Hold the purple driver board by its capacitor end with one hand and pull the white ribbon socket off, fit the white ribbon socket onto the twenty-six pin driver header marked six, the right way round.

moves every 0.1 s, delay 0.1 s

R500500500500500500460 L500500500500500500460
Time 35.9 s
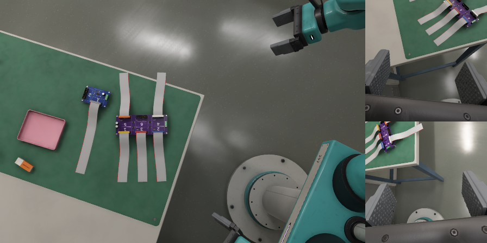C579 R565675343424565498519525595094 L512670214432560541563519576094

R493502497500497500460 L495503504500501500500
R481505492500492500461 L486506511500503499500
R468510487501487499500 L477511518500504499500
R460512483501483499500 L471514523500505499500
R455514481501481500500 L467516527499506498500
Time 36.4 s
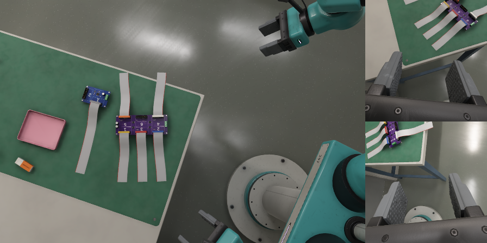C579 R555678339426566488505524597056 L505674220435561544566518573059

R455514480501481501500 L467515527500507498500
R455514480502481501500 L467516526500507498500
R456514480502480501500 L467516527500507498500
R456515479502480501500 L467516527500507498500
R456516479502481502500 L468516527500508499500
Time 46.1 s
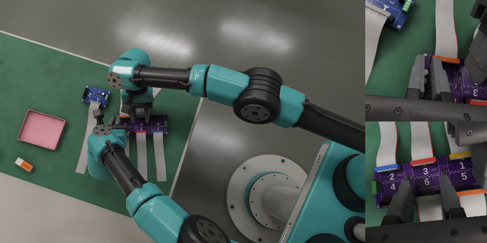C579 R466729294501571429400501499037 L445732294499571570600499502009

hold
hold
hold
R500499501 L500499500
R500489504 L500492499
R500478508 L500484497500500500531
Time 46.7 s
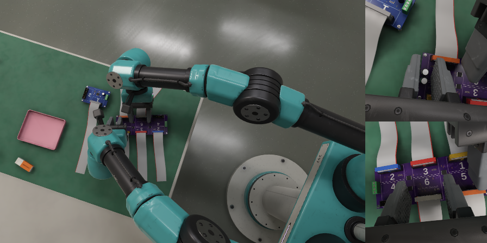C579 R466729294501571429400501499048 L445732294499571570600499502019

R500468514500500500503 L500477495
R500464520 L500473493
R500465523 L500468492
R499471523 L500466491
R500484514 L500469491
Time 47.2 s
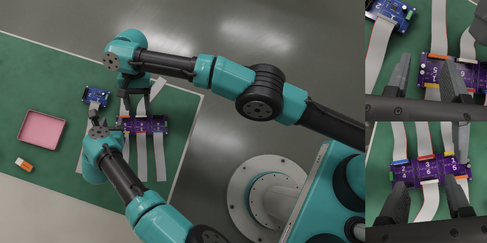C579 R466712303501571429400501499051 L445719291499571570600499502047

R501495505 L500476492
L500486496
hold
hold
hold
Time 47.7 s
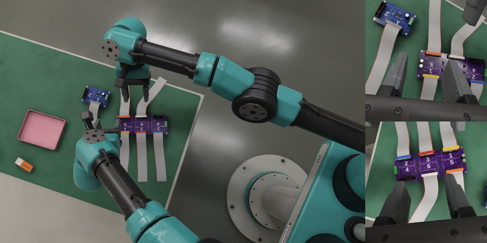C579 R466708307502571429400501499051 L445709287499571570600499502050

hold
hold
hold
hold
hold
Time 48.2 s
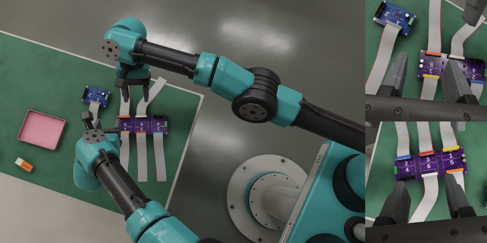C579 R466708307502571429400501499051 L445709287499571570600499502050

hold
hold
hold
hold
hold
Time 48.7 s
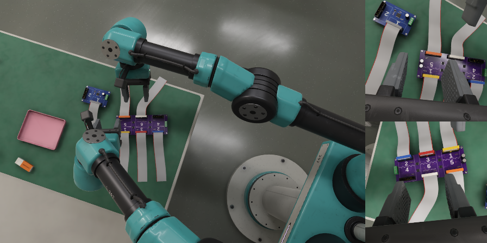C579 R466708307502571429400501499051 L445709287499571570600499502050

done
